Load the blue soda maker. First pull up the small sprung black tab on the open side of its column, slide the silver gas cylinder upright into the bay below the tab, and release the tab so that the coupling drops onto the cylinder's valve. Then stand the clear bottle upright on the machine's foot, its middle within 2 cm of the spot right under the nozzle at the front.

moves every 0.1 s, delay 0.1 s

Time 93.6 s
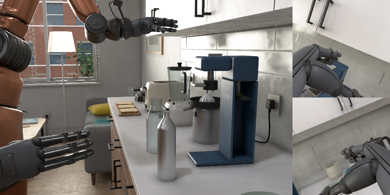C510 R464537364552509585582467454081t513490603i518589604m503590605r489590602e393474343 L514484479590518461457528414081t513510603i518411604m503411605r489410602e416428495

hold
Lt506497501i500497499m500499500
Lt531478501i501492497m500492499r500497499
Lt549452489i503479488m500481496r499489496
Lt543430472i504474481m500470487r497477487
Lt510425460i504477481m500471483r496474483
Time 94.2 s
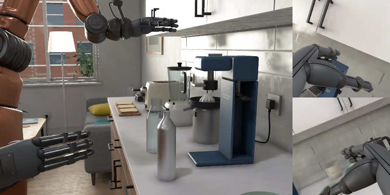C510 R464537364552509585582467454081t513490603i518589604m503590605r489590602e393474343 L514484479590518461457528414077t543492604i519403601m503402604r489406601e416428495

Lt488446469m500484489
Li501496496m500491492r498491492
Li500499498m500497497
Li499515508m501507505r500503502
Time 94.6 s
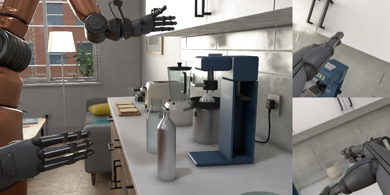C510 R464537364552509585582467454081t513490603i518589604m503590605r489590602e393474343 L514484479590518461457528414027t554418565i522383585m503374589r485381584e416428495

Lt501501501i498535509m501530513r502519511
Lt501502502i498544502m501546508r503539511
Lt501503503i498533494m500544498r503541504
Lm500527494r502532496
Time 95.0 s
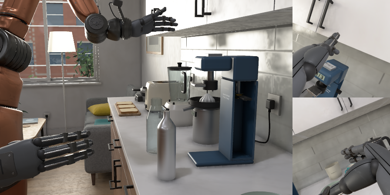C510 R464537364552509585582467454081t513490603i518589604m503590605r489590602e393474343 L514484479590518461457528414000t551416565i520416595m504402600r487400595e416428495

Lt503502500i500505496r501516495
Lt503502500m500504498
Lr500504498
L501500500
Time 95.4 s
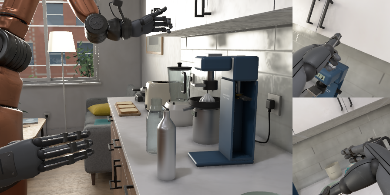C510 R464537364552509585582467454081t513490603i518589604m503590605r489590602e393474343 L514484479590518461457528414000t553419566i520432588m504429593r489432590e416428495

L505500498502502500500
L511500496505504500500
L518501493509507500500
L525504490513509500500
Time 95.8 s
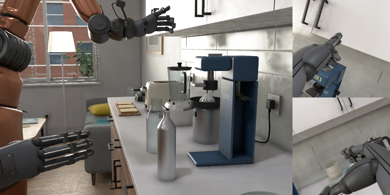C510 R464537364552509585582467454081t513490603i518589604m503590605r489590602e393475343 L517484477589520458454533418000t554419567i520432588m504430593r489434589e418428494

L530506488517511500500
L533510486521514500500e526509489
L535515486526516500500e529511485
L535520484531517501500e531514483
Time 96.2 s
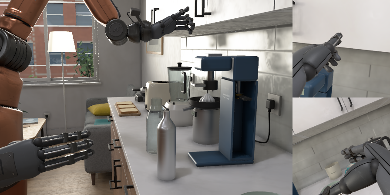C510 R464537364552509585582467454081t513490603i518589604m503590605r489590602e393475343 L533489471578536450438556444000t554420567i520432588m504430593r489434589e431433490

L535526487536517501500e531516483
L532531490540518501500e531518481
L530536494543518502500e530519479
L527537498545518502500e527520477
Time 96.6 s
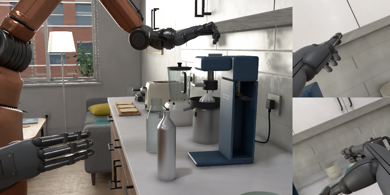C510 R464537364552509585582467454081t513490603i518589604m503590605r489590602e393475343 L545501467566562458430571493000t554420567i520432588m504430593r489434589e441438484

L525536502547518502500e525521476
L522532506547516501500e521521476
R499499500 L520527510546515500500e518520477
L519520511542514500500e515519479
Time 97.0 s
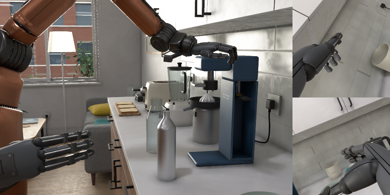C510 R464537364552509585582467454081t513490603i518589604m503590605r489590602e393475343 L556517469558581495434551556000t554420567i520432588m504430593r489434589e452447474

L517513511538513499500e513517481
L515508509533511499500
L513504507526508499500
L509501505519506498500
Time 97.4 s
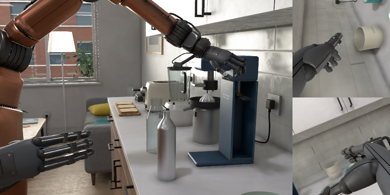C510 R464537364552509585582467454081t513490603i518589604m503590605r489590602e393474343 L563522475560575527447512584000t554420567i520432588m504430593r489434589e458455466

L505500503512504499500
hold
L500500500501500500500
hold
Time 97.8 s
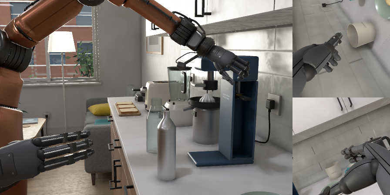C510 R464537364552509585582467454081t513490603i518589604m503590605r489590602e393474343 L565522476563569535451500587000t554420567i520432588m504430593r489434589e459458463

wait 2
R500503500e500504500 L500503500e500504499
R500511500e500511500 L500510500e500511499
R500519500e500519500 L500519500e500518500
R500524500e501524499 L500524501e501522500
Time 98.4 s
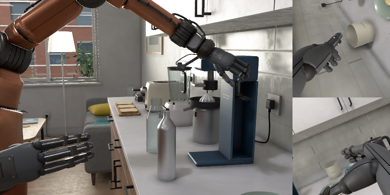C510 R464539364551509585582467454081t513490603i518589604m503590605r489590602e393477343 L565524476563569535451500587000t554420567i520432588m504430593r489434589e459460463

R499524500e501524499 L499524501e501522500
R499521501e500522500 L499521500e500521500
R499520500e500520500 L499520500e500521500
R500517500e499518501 L500517500e499520500
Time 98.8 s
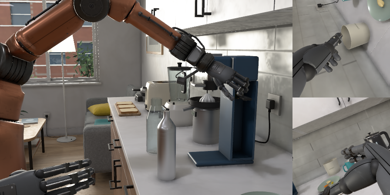C510 R464549364551509585582467454081t513490603i518589604m503590605r489590602e394487343 L565535476563570535451500587000t554420567i520432588m504430593r489434589e460469463

R500509500e499510501 L500509500e499513500
hold
hold
hold
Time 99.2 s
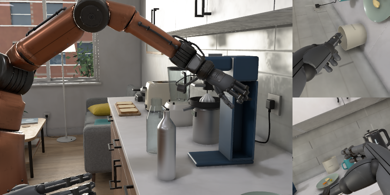C510 R464554364552509585582467454081t513490603i518589604m503590605r489590602e393492343 L565539476563570535451500587000t554420567i520432588m504430593r489434589e459475463

hold
L500504503500500499500
L503522516502499496500
L506542530505497492500
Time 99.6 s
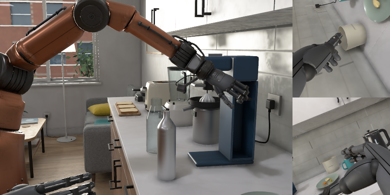C510 R464554364552509585582467454081t513490603i518589604m503590605r489590602e393492343 L565540476563569535451500587000t554420567i520432588m504430593r489434589e460475463

L508552537506496491500e520537504
L508552537506496490500e520545501
L508549535506497490500e519549504
L509546535506497491500
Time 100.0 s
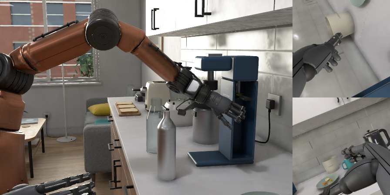C510 R464554364552509585582467454081t513490603i518589604m503590605r489590602e393492343 L569560490569558543447500585000t554420567i520432588m504430593r489434589e467489465

L516536530504498494500
L520526525502499497500
L513513524
L502504524500500499500
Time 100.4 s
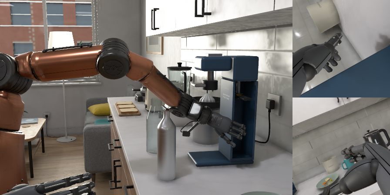C510 R464554364552509585582467454081t513490603i518589604m503590605r489590602e393492343 L575576504572549549444499583000t554420567i520432588m504430593r489434589e473510472

L495500523
L491499519
L485499513
L477499511
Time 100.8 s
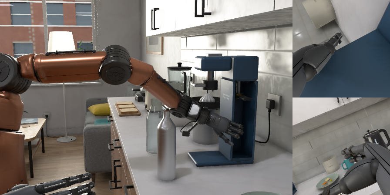C510 R464554364552509585582467454081t513490603i518589604m503590605r489590602e393492343 L575577512573548549445500583000t554420567i520432588m504430593r489433589e473512478

L471500509
L468500508i500503499
L475499506i500505498r500503499
L487499504i501507498
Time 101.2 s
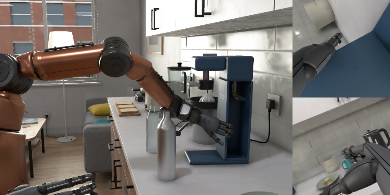C510 R465554364551509585582467454081t513490603i518589604m503590605r489590602e393492343 L564577514572548550444499583000t554420567i519427590m504430593r489432589e472505475

L494499503i501508497
Li501508497r500502500
L495499503i500508496
L492499503i500508496
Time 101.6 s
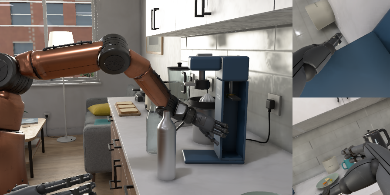C510 R464554364551509585582467454081t513490603i518589604m503590605r489590602e393492343 L563577515573548550444500583000t554420567i519429590m504430593r489434588e472504475

L489499504i500509496r499501501
L490499503i501509496
Li501509495
hold
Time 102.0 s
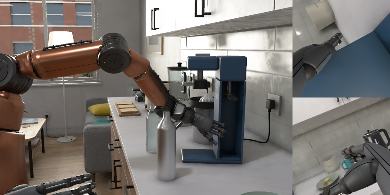C510 R464554364552509585582467454081t513490603i518589604m503590605r489590602e393492343 L562577515573548550444500583000t554420567i519431589m504430593r489435589e472503475

hold
L502500501
L507500500r501500500
L508500495i499505498e502508497
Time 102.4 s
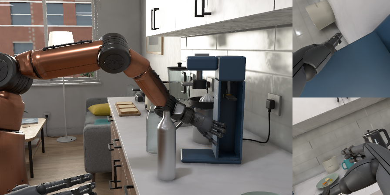C510 R464554364552509585582467454081t513490603i518589604m503590605r489590602e393492343 L562577515573548549444500583000t554420567i520435587m504430593r488435589e472504475

L506500488i499502499
L502500479i499497502
L495498473i500494503r500499500
L482490474
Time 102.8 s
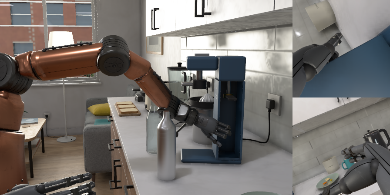C510 R464554364551509585582467454081t513490603i518589604m503590605r489590602e393492343 L565578510572548549444500583000t554420567i519438585m504430593r489435589e472505472

L470480478i500497502
L466465483500504500500
L468453486500508499500
L469448487500510499500
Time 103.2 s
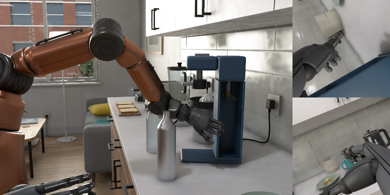C510 R464554364552509585582467454081t513490603i518589604m503590605r489590602e393492343 L554569500574548547446500584000t554420567i519433588m504430593r489434589e468491464

L469446486500511500500e470448502
L469446486501511500500
L469450486501510499500
L471454486501507499500
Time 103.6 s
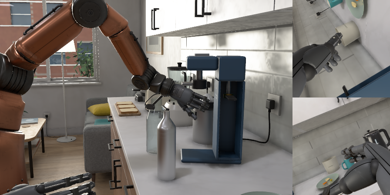C510 R464554364551509585582467454081t513490603i518589604m503590605r489590602e393492343 L541546494581547536460500591000t554420567i519433588m504430593r489434589e455469465

L472460485501505499500
L474469484501502499500e460469508
L476477483501498499500e463476504
L478486481501494498500
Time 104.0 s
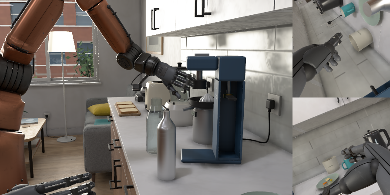C510 R464554364551509585582467454081t513490603i518589604m503590605r489590602e393492343 L529529487584545531466499594000t554420567i519433588m504430593r489434589e437452469

L479495480501491498500
L481504479502487498500
L484511478503484498500
L486518478503481498500
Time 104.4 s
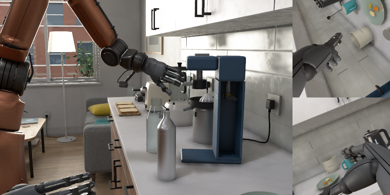C510 R464554365551509585582467454081t513490603i518589604m503590605r489590602e393492343 L520527478580542542454498589000t554420567i519433588m504430593r489434589e427447462

L487524477503478497500
L488529477503476496500
L488531477503475496500
L489531478502475496500
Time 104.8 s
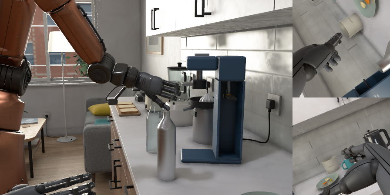C510 R464554364552509585582467454081t513490603i518589604m503590605r489590602e393492343 L514537469565537566429497571000t554420567i519433588m504430593r489434589e425460429

L490530479502477497500
L492526483501481497500e471570452
L494520489501486498500e477560469
L495516494501488498500e476566475
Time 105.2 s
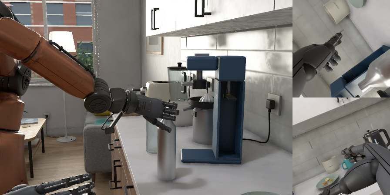C510 R464554364552509585582467454081t513490603i518589604m503590605r489590602e393492343 L509550461541532585410499544000t554420567i519433588m504430593r489434589e413489401

L498516496500491498500e481566483
L502521503500495499500e500536494
L504520511500497500500e516506502
L503512511e514498503
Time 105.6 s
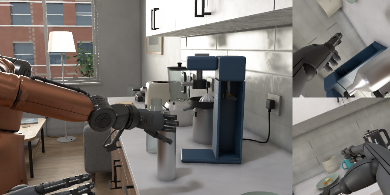C510 R464554364552509585582467454081t513490603i518589604m503590605r489590602e393492343 L507558460530531590405500531000t554420567i519433588m504430593r489434589e408512393

Le505500501
L499499500
hold
Lt501501501i500499501
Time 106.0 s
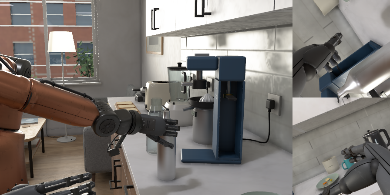C510 R464554364552509585582467454081t513490603i518589604m503590605r489590602e393492343 L508561463528531591405500530000t554420567i519433588m504430593r489434589e411512394

Lt508512508i500496507m500498502
Lt508537524i499489514m500496505r500496504
Lt490562535i499482514m500487510r500487511
Lt457576529i499484508m499486509r500483512
